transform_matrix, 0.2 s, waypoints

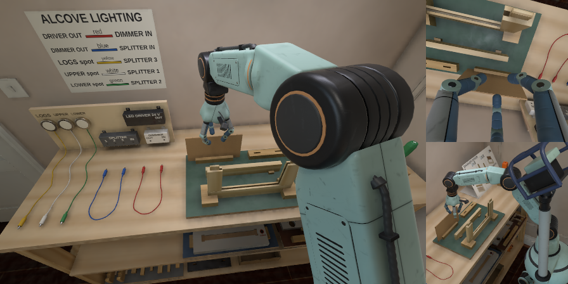R 536 145 225, 0 -1 -100, 33 95 -1, 43, tips 0 -30 147, 26 15 146, -26 15 146. Base. Camera 55 201 664, 72 -7 -69, -10 -99 0
matrix: -0.946 0.325 0.000 0.536 0.325 0.946 -0.006 0.145 -0.002 -0.006 -1.000 0.225; gripper: 0.043; thumb: 0.000 -0.030 0.147; index: 0.026 0.015 0.146; middle: -0.026 0.015 0.146
base: 0.000 0.000 0.000

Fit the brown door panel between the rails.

matrix: -0.749 0.663 0.006 0.562 0.662 0.749 -0.008 0.142 -0.010 -0.002 -1.000 0.219; gripper: 0.044
